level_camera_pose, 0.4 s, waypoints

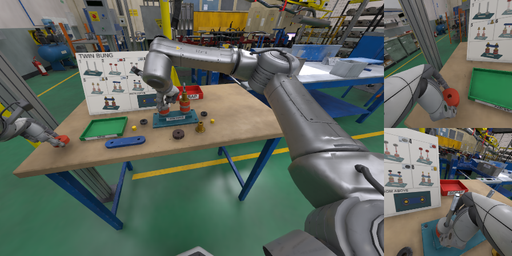R -129 290 528, -33 93 18, 47 0 88, 28, tips 13 19 134, 17 77 135, 7 48 67, -11 47 60. L -490 328 340, 24 93 30, 79 0 -62, 27, tips 13 -19 134, 16 -77 135, 7 -48 68, -11 -47 60. Base. Camera 371, 0 63 78, 100 0 0
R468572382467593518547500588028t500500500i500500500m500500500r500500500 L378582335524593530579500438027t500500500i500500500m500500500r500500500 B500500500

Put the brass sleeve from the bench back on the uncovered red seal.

R468572382467593518547500588033t499495500i500505500 L395569345524593529578500437013t501480496i502519495 B500501500
